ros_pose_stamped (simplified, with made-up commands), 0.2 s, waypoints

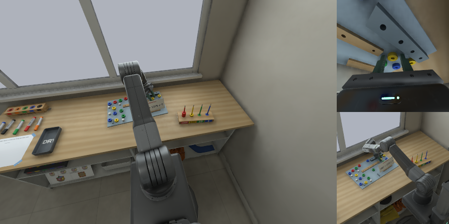R 722 -41 25, -25 -34 -91, 80 -60 0, 42. Base. Head -11 49. Camera -90 -15 764, 64 -13 -76, -20 -98 0
pose: {position: {x: 0.7217, y: -0.0407, z: 0.0247}, orientation: {x: 0.872, y: 0.439, z: -0.194, w: 0.098}}
gripper: {position: 0.0421}
base: {forward: 0.0000, left: 0.0000, turn_left: 0.000}
head: {pan: -0.200, tilt: 0.854}

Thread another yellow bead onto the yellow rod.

pose: {position: {x: 0.7214, y: -0.0405, z: 0.0249}, orientation: {x: 0.872, y: 0.439, z: -0.193, w: 0.099}}
gripper: {position: 0.0000}
